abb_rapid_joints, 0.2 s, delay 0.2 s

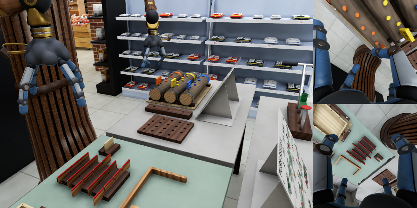R joints 91 60 -102 125 59 -97 -55, 473 -421 340, 0 0 -100, 0 100 0, 195, tips 0 -110 179, 109 0 179, 0 109 179, -109 0 179. L joints 90 87 -141 128 50 -54 -123, 333 451 222, 1 0 -100, 100 6 1, 58, tips 0 39 179, 139 0 164, 0 -39 179, -145 0 158. Torso joints 643. Base. Camera 1101 -882 621, -45 79 -41, 87 48 -2
T_ROB_R: MoveAbsJ [91.4,60.4,-102.4,124.7,58.8,-97.4,-55.4], vmax, fine, tool0;
T_ROB_R: g_MoveTo 195.4;
T_ROB_R: Set_thumb [0.0,-109.6,178.9];
T_ROB_R: Set_index [109.4,0.0,179.0];
T_ROB_R: Set_middle [0.0,109.4,179.0];
T_ROB_R: Set_ring [-109.4,0.0,179.0];
T_ROB_L: MoveAbsJ [89.7,87.2,-140.8,128.0,50.1,-54.4,-123.5], vmax, fine, tool0;
T_ROB_L: g_MoveTo 58.5;
T_ROB_L: Set_thumb [0.0,39.4,178.6];
T_ROB_L: Set_index [139.0,0.0,163.7];
T_ROB_L: Set_middle [-0.3,-38.7,178.7];
T_ROB_L: Set_ring [-145.2,-0.1,157.9];
Set_torso [642.7];
Set_base [0.0,0.0,0.0];

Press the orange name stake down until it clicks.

T_ROB_R: MoveAbsJ [91.3,60.3,-102.3,124.6,58.8,-97.4,-55.4], vmax, fine, tool0;
T_ROB_L: MoveAbsJ [98.1,95.9,-145.2,129.5,51.9,-45.8,-132.2], vmax, fine, tool0;
T_ROB_L: g_MoveTo 59.5;
T_ROB_L: Set_thumb [0.0,39.8,178.6];
T_ROB_L: Set_index [145.8,0.0,157.3];
T_ROB_L: Set_middle [-0.4,-39.4,178.7];
T_ROB_L: Set_ring [-145.0,-0.1,158.1];
